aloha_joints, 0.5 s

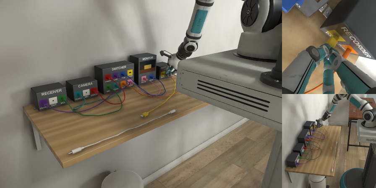R joints 33 57 92 103 18 -33, 690 -323 973, 63 -6 -77, -13 -99 -3, 3, tips 0 -8 149, 1 2 148, 3 10 151, -7 7 150, -10 -6 148. Torso joints 862. Base. Camera -161 588 1336, 71 -59 -38, -63 -77 1
[0.579, 0.988, 1.597, 1.797, 0.307, -0.572, 0.02, 0.000, -0.008, 0.149, 0.001, 0.002, 0.148, 0.003, 0.010, 0.151, -0.007, 0.007, 0.150, -0.010, -0.006, 0.148, 0.862, 0.000, 0.000, 0.000]

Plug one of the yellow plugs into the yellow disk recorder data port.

[0.571, 0.997, 1.573, 1.768, 0.302, -0.535, 0.44, 0.000, 0.034, 0.110, -0.049, 0.016, 0.088, -0.031, -0.043, 0.085, 0.026, -0.036, 0.089, 0.038, 0.014, 0.091, 0.862, 0.000, 0.000, 0.000]
